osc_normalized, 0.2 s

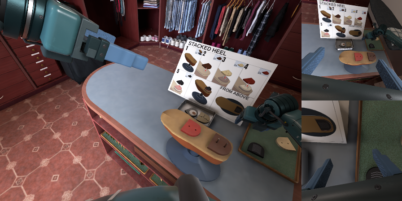R 572 -305 69, 38 -8 -92, -21 -98 0, 85. L 350 128 455, 62 -56 -56, -66 -75 1, 110. Base. Camera 110 18 571, 71 16 -69, 22 -97 0

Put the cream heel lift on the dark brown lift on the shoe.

[-0.052, -0.198, -0.005, 0.006, -0.014, -0.390, -0.60, 0.000, 0.000, 0.000, 0.000, 0.000, 0.000, -1.00, 0.000, 0.000, 0.000]
